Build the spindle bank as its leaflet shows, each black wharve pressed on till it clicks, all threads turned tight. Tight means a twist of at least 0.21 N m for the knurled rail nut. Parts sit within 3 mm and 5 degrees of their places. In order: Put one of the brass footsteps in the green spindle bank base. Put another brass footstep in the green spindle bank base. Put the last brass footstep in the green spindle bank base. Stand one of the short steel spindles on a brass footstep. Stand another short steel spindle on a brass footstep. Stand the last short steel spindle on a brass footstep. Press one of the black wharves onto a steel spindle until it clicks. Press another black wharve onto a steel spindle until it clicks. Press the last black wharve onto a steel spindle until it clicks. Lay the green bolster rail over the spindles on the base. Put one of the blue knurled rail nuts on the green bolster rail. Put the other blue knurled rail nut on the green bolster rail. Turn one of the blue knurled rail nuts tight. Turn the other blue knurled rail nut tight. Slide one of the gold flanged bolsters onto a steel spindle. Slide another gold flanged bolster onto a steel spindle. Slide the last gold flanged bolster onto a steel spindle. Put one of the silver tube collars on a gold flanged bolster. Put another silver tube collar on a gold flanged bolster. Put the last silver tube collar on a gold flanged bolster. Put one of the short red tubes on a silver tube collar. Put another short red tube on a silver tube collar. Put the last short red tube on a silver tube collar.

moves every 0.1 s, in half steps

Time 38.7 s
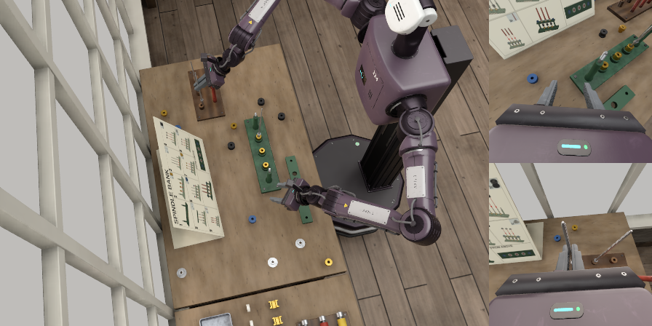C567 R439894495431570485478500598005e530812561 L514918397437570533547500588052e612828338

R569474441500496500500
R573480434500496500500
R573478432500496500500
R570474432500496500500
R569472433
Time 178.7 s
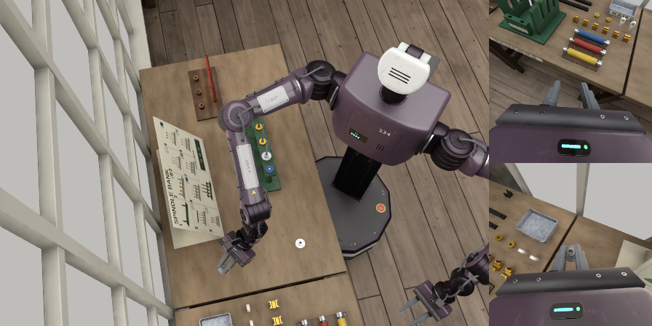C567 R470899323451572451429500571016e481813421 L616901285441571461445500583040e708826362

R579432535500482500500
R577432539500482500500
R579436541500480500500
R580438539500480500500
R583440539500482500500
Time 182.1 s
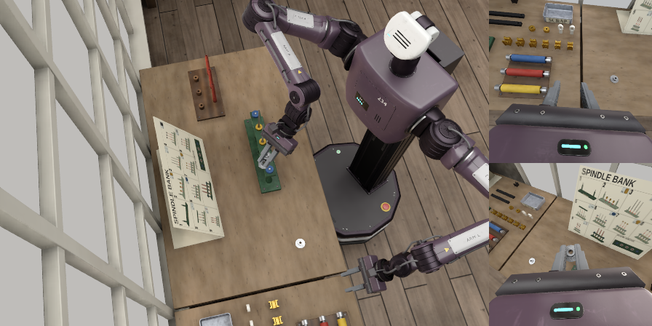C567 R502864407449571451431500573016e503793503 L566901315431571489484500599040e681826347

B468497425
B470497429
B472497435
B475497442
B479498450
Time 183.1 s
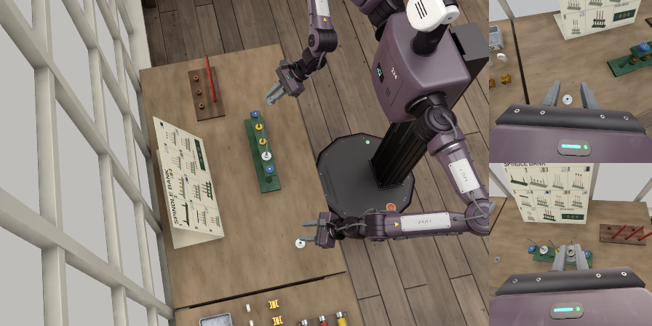C567 R508864464435571473462500592016e544793553 L536901355431571514519500598040e655826344

hold
hold
hold
hold
hold
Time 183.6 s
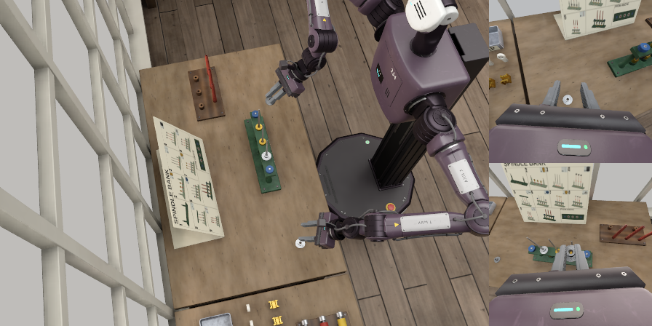C567 R508864464435571473461500592016e543793553 L535901354431571514519500598040e655826344

hold
hold
R504514504 L501524501
R506526506 L503554503
R506526506 L503578503
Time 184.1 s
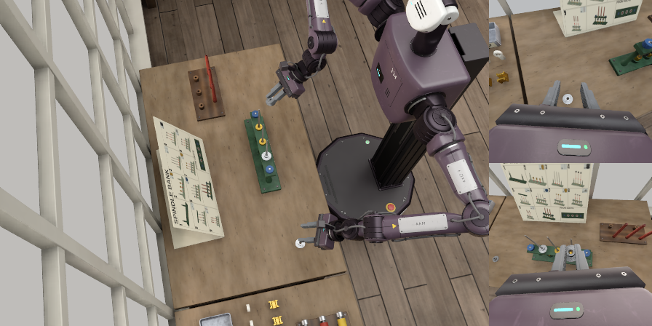C567 R508867464435571473462500592016e543795553 L536907355431571514520500598040e652825344

R504518504 L503590500
R503512503 L504582501499502501500
R503506503500502503500 L504562501
L503540503
R503500503500500500500 L503524503
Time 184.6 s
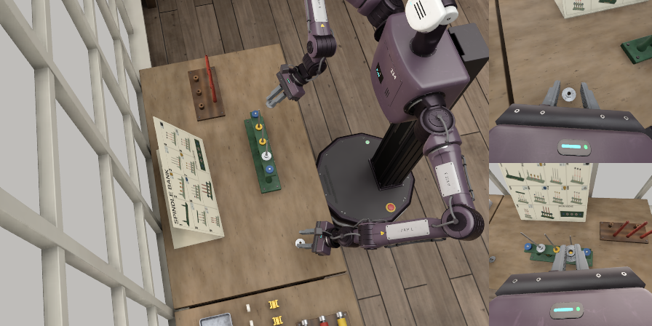C567 R509871464434570473462499593016e542796551 L536927355431571515521500598040e640826341

R503498503 L504512501
L501504501
hold
hold
hold
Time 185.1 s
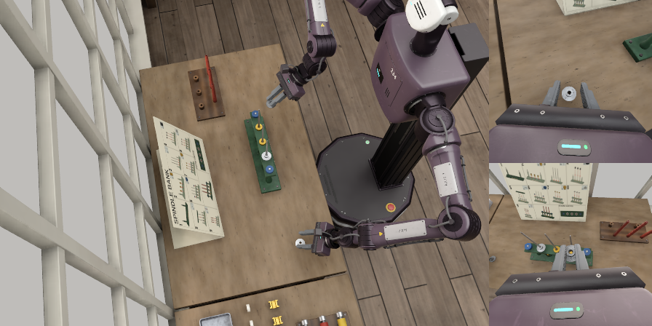C567 R509871464434570473462500593016e542796552 L536929354431571514520500598040e639827341

R489500497 L501520501
R473500493 L501538501500500500461e470518501
R463502488 L501536501
R462502487 L501524501
R470500490
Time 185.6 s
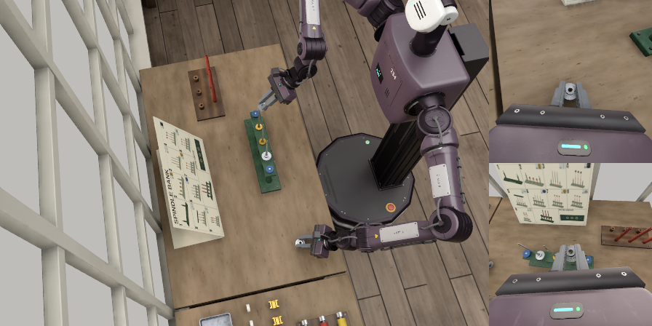C567 R500871461434570474462500593016e541798550 L536937354431571515521500598017e634830341

R480500494 L504500501
R489500497
R496500499
R499504501
R500508503
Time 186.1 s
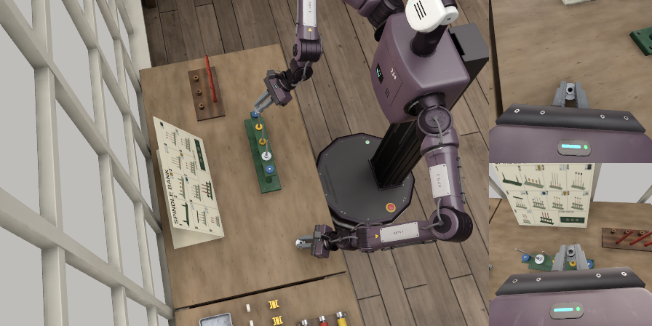C567 R498872460434570473462500593016e540799550 L536937354431571514520500598016e634830341

R503514503e497502494
R503524503
R503544503
R503564503
R503568503
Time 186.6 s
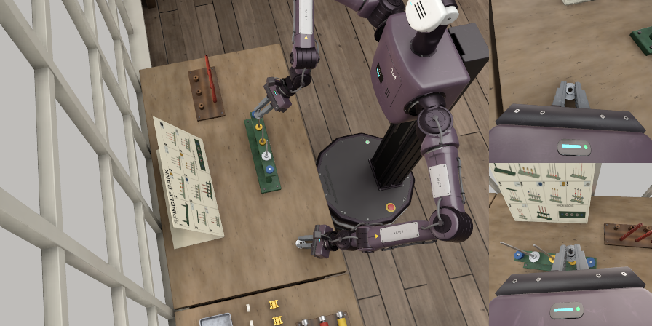C567 R498884460434570473462499593016e538804548 L536937354431571514520500598016e634830341

R501562501
R503558503e490526487
R503558503
R503558503
R503556503
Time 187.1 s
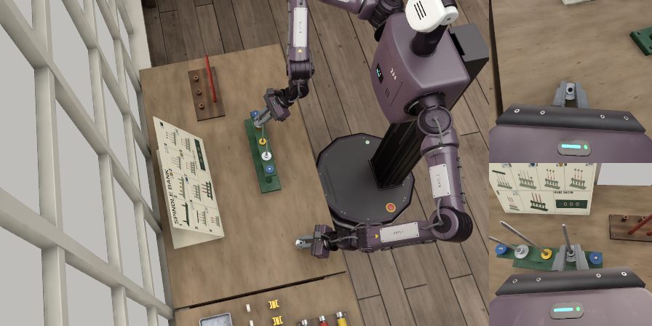C567 R498901460434570473462499593016e535812546 L536937354431571514520500598016e634830341

R503540503
R503524503
R501510501
R501504501
hold
hold
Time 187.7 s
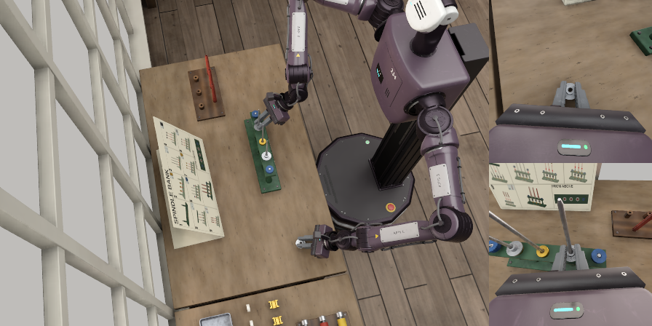C567 R498906460434570473462500593016e535815544 L536937354431571514520500598016e634830341

R503502503500500500519 L498474510500496500500
L495450524500494500500
L491438548500492500500
L485438571500490500500
L481440583500488500500
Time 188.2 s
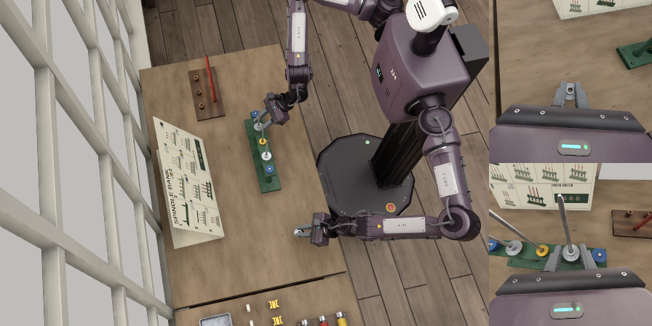C567 R498907460434570473462499593035e535816544 L534925364430571510514500599016e639827341

L478442586500490500500
L479444587500490500500
R506496503 L481446586500490500500
R525492512 L479446587500490500500
R542488526 L479444587500490500500e429496502
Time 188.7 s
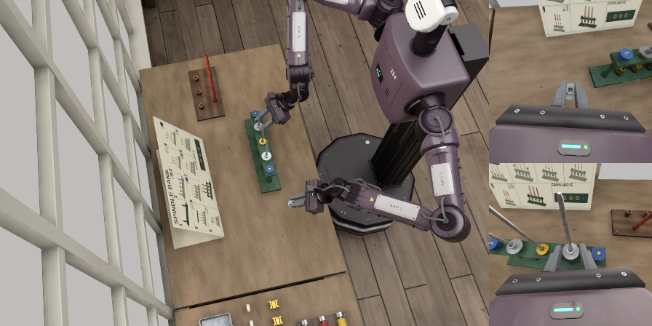C567 R500906461434570473462499593035e535815545 L527910387430571503504500600016e631827341

R529482553500498500500 L480444589500490500500
R503480578500496497503e536486591 L480444589500490500500
R473488590501498496500e550508608 L480446589500490500500
R452496591501502496500e553514594 L479446587500490500500
R441504586501506496500e544516568 L479446585500490500500
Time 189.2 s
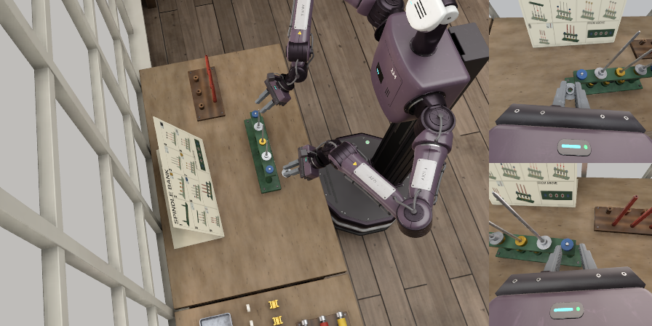C567 R498903481436572474461500592035e545815568 L522895411429571497495500600016e604825346

R438510580503508494500e539522551 L479444582500488500500
R440516581503508494500e532518541 L481444583500488500500e363456594
R441520583501506496500e526510530 L482444585499488499500e380422612
R444522583500504497500e524516527 L483442583499488499500e407402619
R445522581499504499500e524524524 L483444580500488500500e436398621
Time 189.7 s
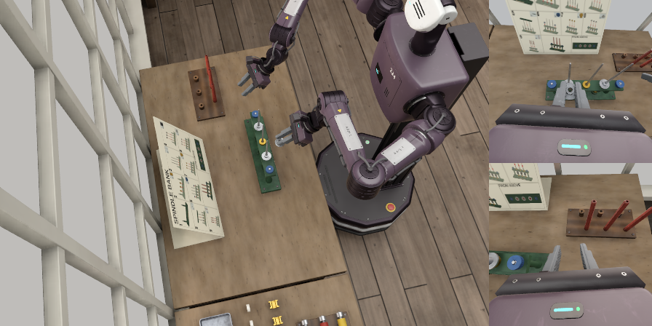C567 R481908503438575478467500594038e555819579 L515880434430571490486500599016e572809372

R448524581500504500500 L486454566500490500500e465410604
R447524580 L491464548500492500500e485430579
R447524577500500503500 L495476530e497454551
R447524577 L498484518501498499500e500472534
R444524577499498504500 L500490511501498499500e500482523
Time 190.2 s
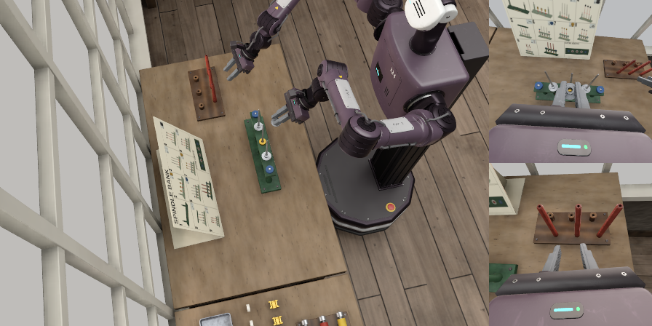C567 R465915526437575479468500595038e558823583 L512871447431571485479500598016e568791391

R444522574498498507500e497526497 L500494506e501486516
R455522563498498507500e496530496 Le504486510
R467516549497498506500
R478506529 Le503494506
R486502517500500503500
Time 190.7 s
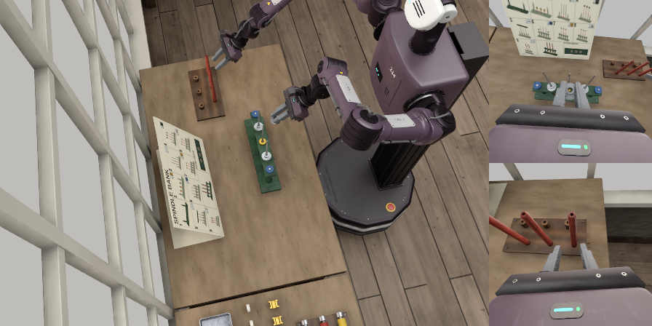C567 R453921541434572476466501594038e558828582 L512871448431571485479500598016e569788394

R493500507
R499500504
R500498503
hold
hold
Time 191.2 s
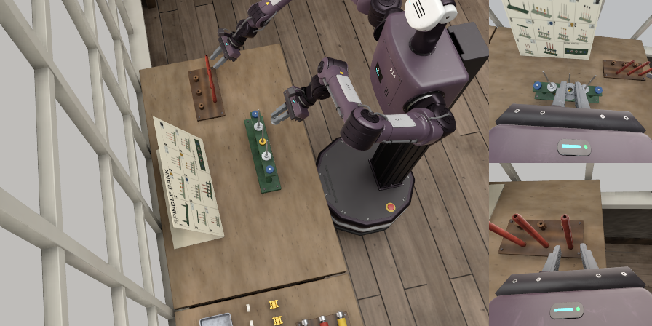C567 R452921543434571476466500594038e557828581 L512871448431571485479500598016e569787394

hold
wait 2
R503496494 L504498496
hold
hold
L503500497
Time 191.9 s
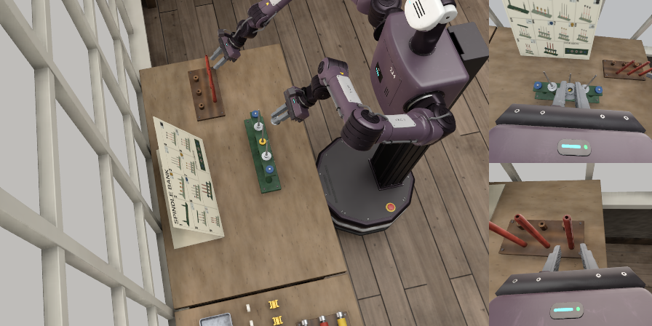C567 R452921542434571476466500594038e557828581 L512871447431571485479500598016e569787393

hold
R501498499
R492506494 L492498494e501494507
R479516490 L477498491500498503500e504484510
R470522487 L466500488e503490506
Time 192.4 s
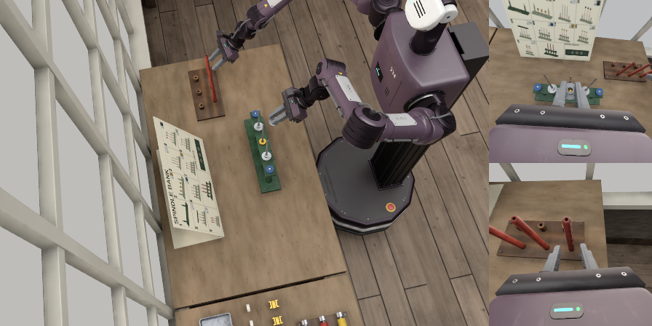C567 R449923541434571476466500594038e554829579 L510871447431571484478500598016e570785394

R469520488500500503473 L462502490e499504499
R479514490 L468502490e496510496
R490506493 L479500493
R499500499500500500500 L490498496
L497500497
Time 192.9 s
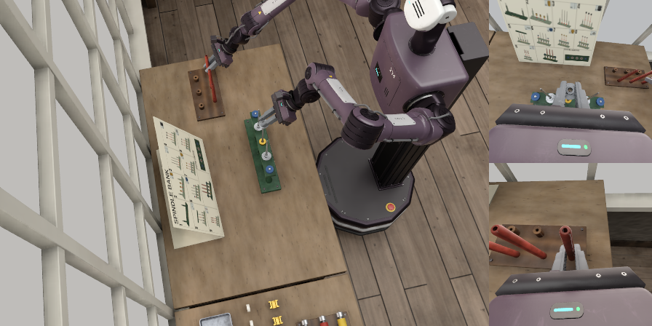C567 R444927539433570476466500594015e550833574 L501872445431570484478500598016e569786394

L499502499
R501498499 L501508499
L503514497
L503522497
L504540499
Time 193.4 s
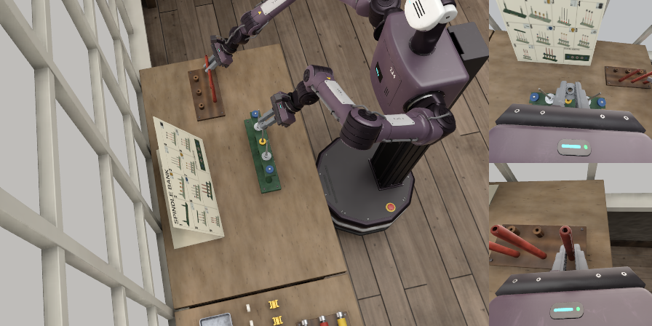C567 R444927539433570476466500594014e550833573 L501875445431570484478500598016e568788394

L503560500
L503566500
L503562497
L504560499e484532513
L504558499e484532515
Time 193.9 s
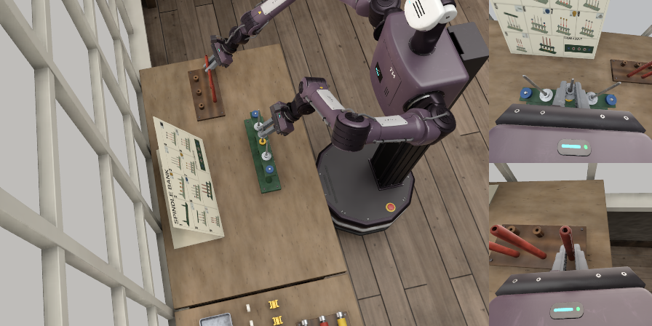C567 R444927540433570476466500594014e550833573 L501892445431570484478500598016e563798397

L504558499e484538513
L504558499e486540511
L503544497e490530510
L503526497e494518506
L501512499e497510503
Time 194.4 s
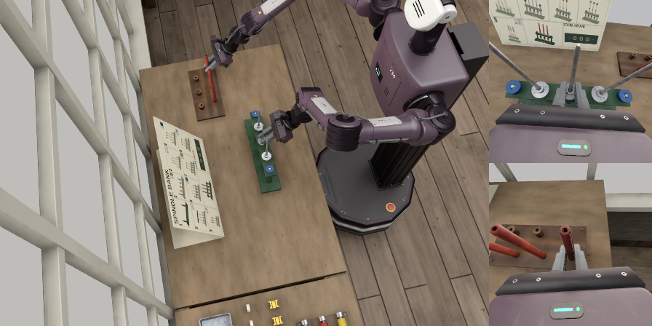C567 R444927540433570476466500594014e550833573 L501905445431570484478500598016e560806400

L503506500e499504504
hold
L504500499
hold
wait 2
R503472500 L504500499500502500520
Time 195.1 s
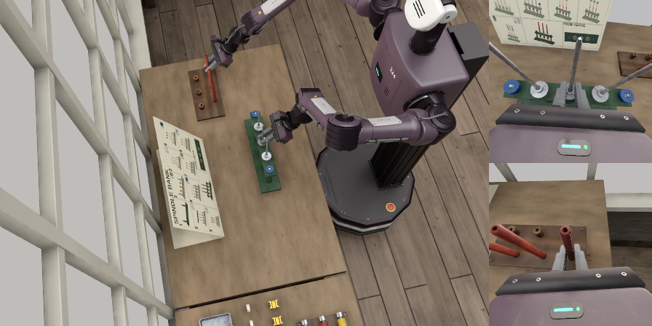C567 R444927540433570476466500594014e550833573 L501906445430570484478500598016e560806401

R503442500
R503416497
R506406494
R519408482
R534420464500498500500 L501498499
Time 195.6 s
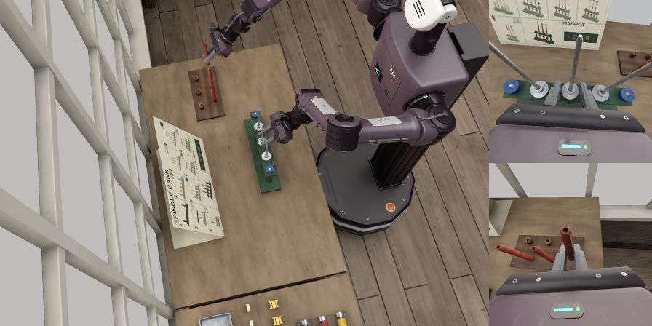C567 R445907538433570476466500594014e556824580 L501906445430570485479500598036e560806400

R550436445
R560448436e515480513 L507498499
R563456433500498500500 L525494503
R563458430 L547492505
R565458432 L562500487501502499500
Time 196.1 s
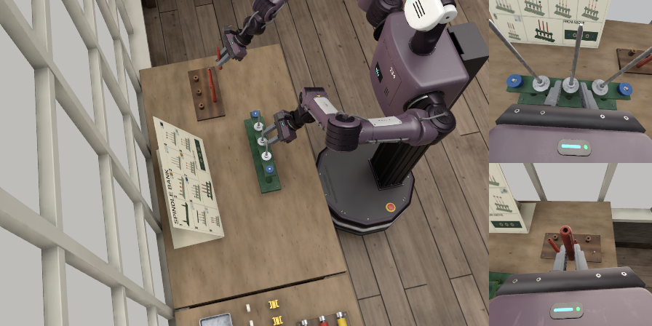C567 R460893521433570475465500594014e562819586 L506906445430570485479500598036e560806400

R565456432 L570512463500506497534
R565460429501498499500 L570520443500508497500
R563458427 L567522437501508496500e525514420
R565458429500498500500 L569522439501506496500e535538399
R563456430500498500500e478476480 L573522440501502496500e545550397
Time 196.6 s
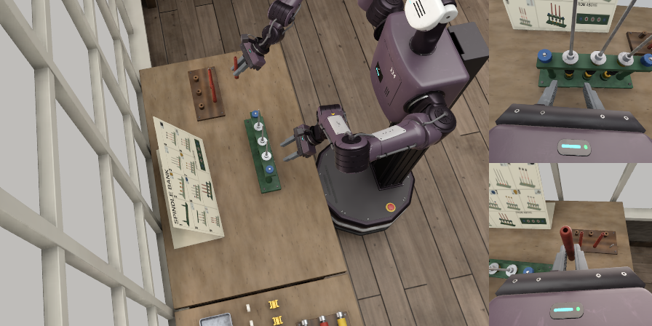C567 R478881503434570474464500593014e561816585 L524911432432572490485500599058e566808382

R565456432e472470471 L577522444500496497500e538544424
R564454434 L576524451499492499500e522534459
R564456434500498500500 L566522464499492501500e510528482
R560458436 L551520475500492506500e503532492
R550464445 L531514483498494507500e497530500
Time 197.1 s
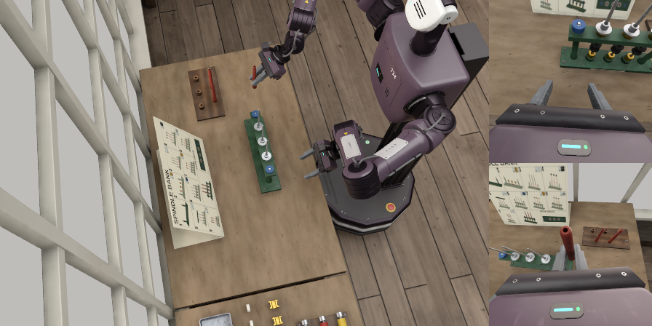C567 R495869484434570473462500593014e553807576 L542917420432572486479499598070e572819370

R540470455 L520508489e499516501
R529480469 L510504496500500503500e501502499
R519486482 Le501496499
R511492492 Le499496501
R507494496500498500500
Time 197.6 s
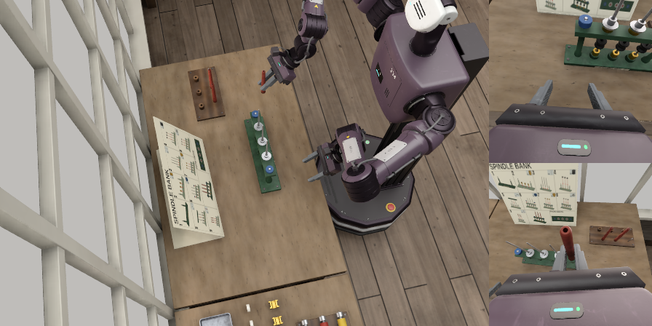C567 R501864477434570474462500593014e549802568 L544918418430570485479499598070e572821369

R504498499
hold
hold
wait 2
L503498503
L501498504
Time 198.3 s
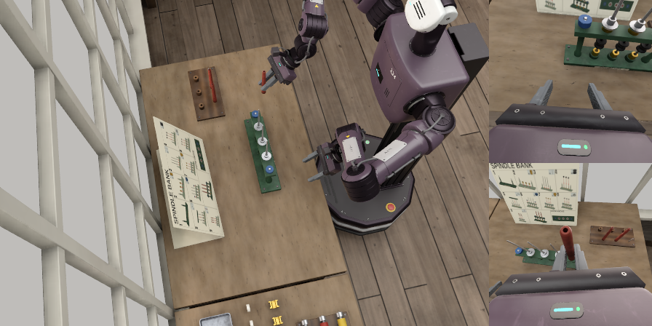C567 R501864477434570473462500592014e549802568 L544918418431570485479499598070e572821369

R503500500
hold
hold
hold
R497498477
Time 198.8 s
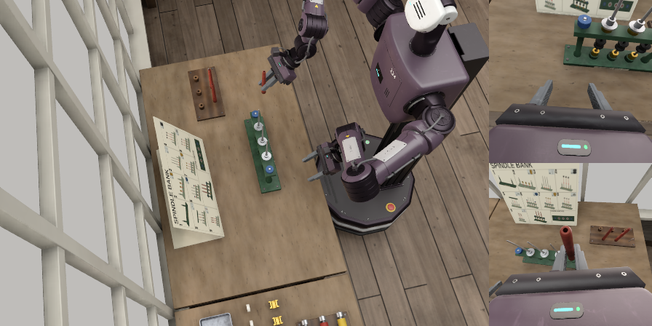C567 R501864476434570473462500592014e549802568 L544918419430570485479499598070e572822369

R491498456
R487500440501502501500
R487500438
R491502448500500500500
R495500466e486492463
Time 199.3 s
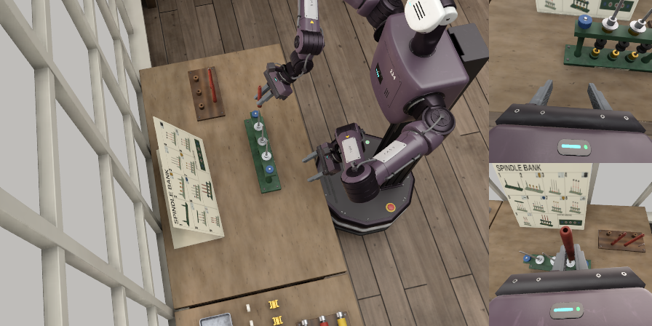C567 R498865461434571474462499593014e541800553 L544918418431570485479499598070e572822369

R499498482
R500498492
R500504497
R501510499
R503516500
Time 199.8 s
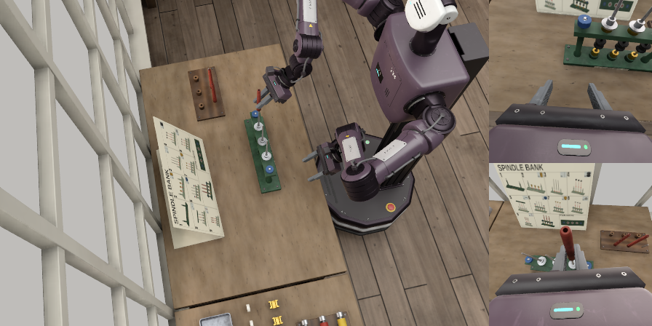C567 R497867459434570474462499593014e540799550 L544918419431570485479499598070e572821370

R503524500
R503544500
R503566503
R503580503
R503584503e487538490
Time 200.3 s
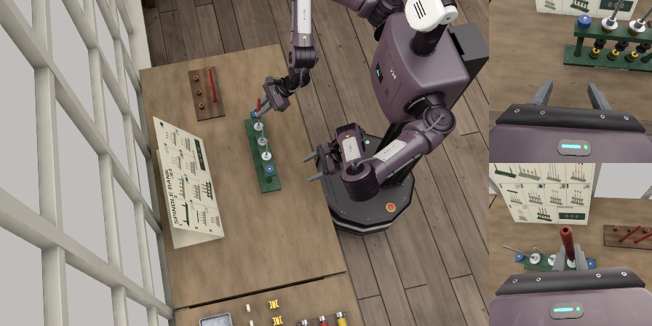C567 R497883460434571474462499593014e537807549 L544918419431570485479499598070e572821370

R504576501
R504562501
R504542501
R503522500
R503510500
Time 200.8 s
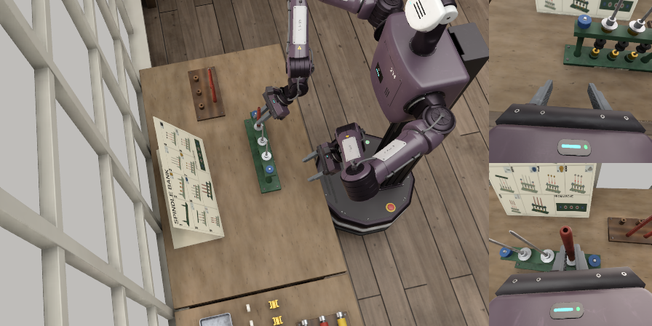C567 R497896460434570474462499593014e536814547 L544918419430570485479499598070e572821370

R503504500
hold
R503500500
hold
hold
R503500500500500500519
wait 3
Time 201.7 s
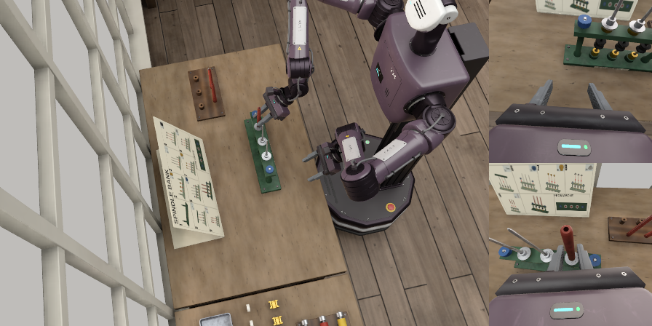C567 R497897460434570474462499593032e536814547 L544918419431570485479499598070e572821370

hold
hold
R514496506
R537490515
R542494534
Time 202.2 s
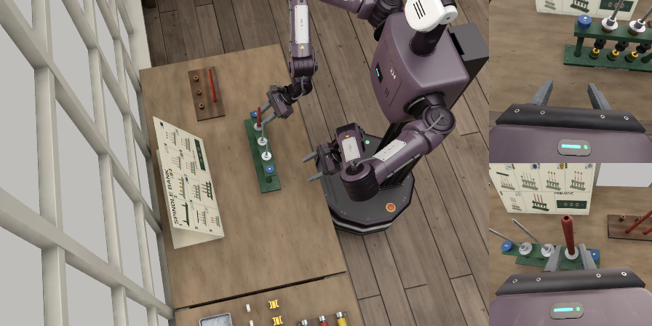C567 R502896462434570473462499592033e536814548 L544918419431570485479499598070e572821370

R526508561501502499500
R500520578500504497504e532502573
R474524582e537502578
R454526579500502500500
R441526571500502500500e539520563
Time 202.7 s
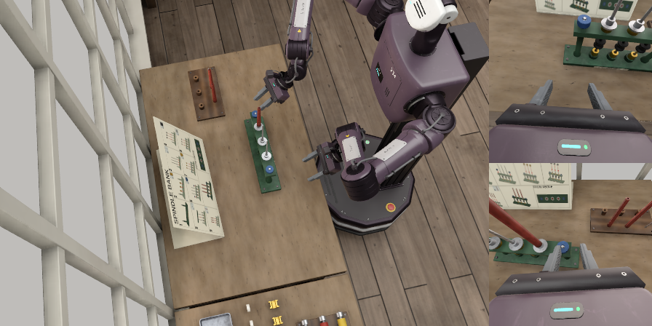C567 R496902482434571475465499593037e545815567 L544918419431570485479499598070e572821370

R434526564e533530551
R431530561500502500500
R430532557
R430536551500500500500e504526510
R430540549e499528501
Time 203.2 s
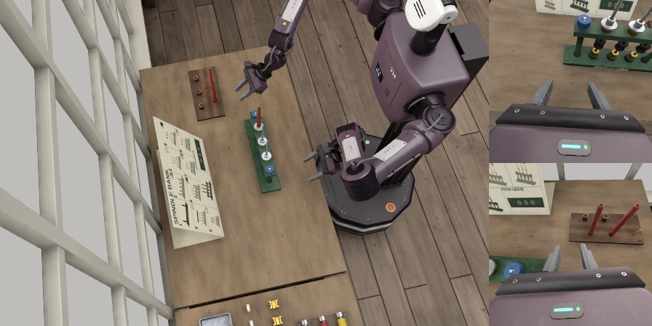C567 R477912498434572476465500594037e551821575 L544918419431570485479499598070e572821370

R429540547e492524491
R434536539499502501500e485518481
R449530530
R463520522
R477512514
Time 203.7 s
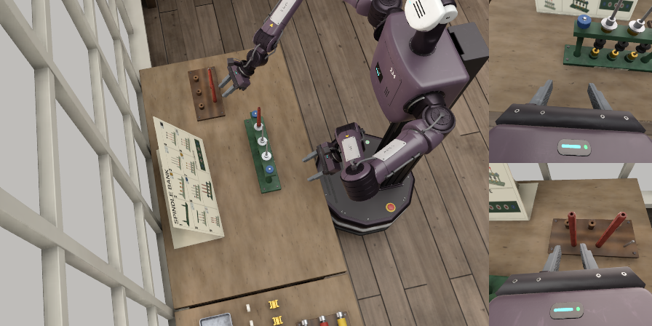C567 R462920507434571476466500594037e548826572 L544918419431570485479499598070e572821370

R487504507
R493502501
R497500500
hold
hold
R503498500
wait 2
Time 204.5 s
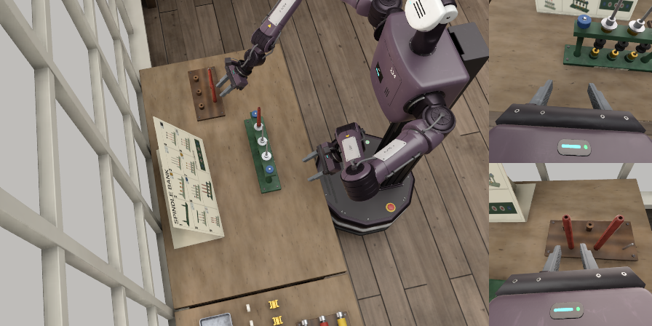C567 R460921508434571476466500594037e548827571 L544918419431570485479499598070e572821370

R489508494500500503500
R473520490
R468524487
R470520487500500500473
R482512490
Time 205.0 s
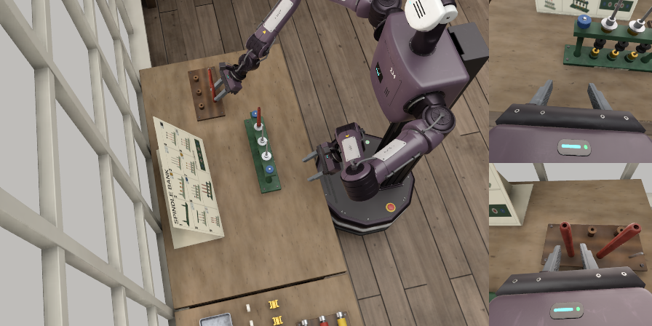C567 R453926506433570476466500594037e544830565 L544918419431570485479499598070e572821370

R493506496
R499500499
hold
hold
hold
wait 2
